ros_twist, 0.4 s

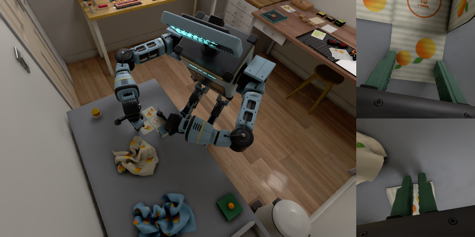R 577 -138 25, -1 -2 -100, -18 -98 2, 9. L 478 -8 16, -11 -36 -93, -95 31 0, 55. Base. Camera 861 331 930, -45 -31 -84, -62 79 5

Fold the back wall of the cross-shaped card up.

right_twist: {linear: {x: -0.027, y: 0.008, z: -0.031}, angular: {x: 0.00, y: -0.01, z: 0.08}}
right_gripper: {position: 0.010}
left_twist: {linear: {x: 0.000, y: 0.000, z: 0.000}, angular: {x: 0.00, y: 0.00, z: 0.00}}
left_gripper: {position: 0.056}
cmd_vel: {linear: {x: 0.000, y: 0.000}, angular: {z: 0.000}}
